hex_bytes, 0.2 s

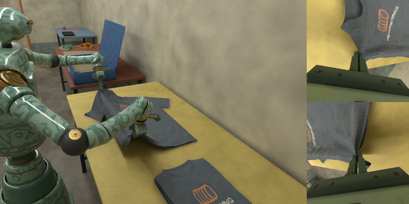R -68 596 827, -17 91 37, 41 41 -81, 5. L -344 597 1361, 19 91 -37, 42 -42 -81, 2. Base. Camera 726, 2 45 89, 100 -4 0

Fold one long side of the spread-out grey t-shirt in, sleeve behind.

7F87FB7E780C802800F0A7F78097F4800800800FFF800800800
